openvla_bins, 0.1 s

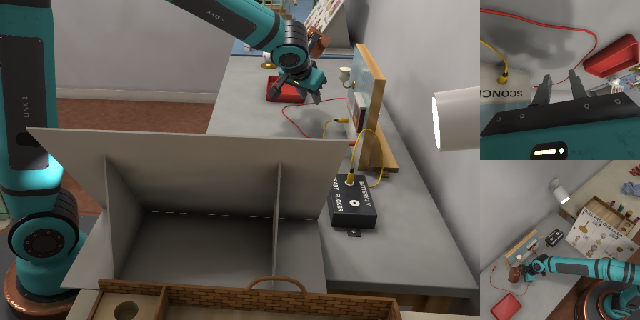R 191 -171 1091, 37 40 84, -75 -42 52, 34. Camera 515, 0 -84 -54

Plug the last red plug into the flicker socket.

137 124 136 105 113 121 78
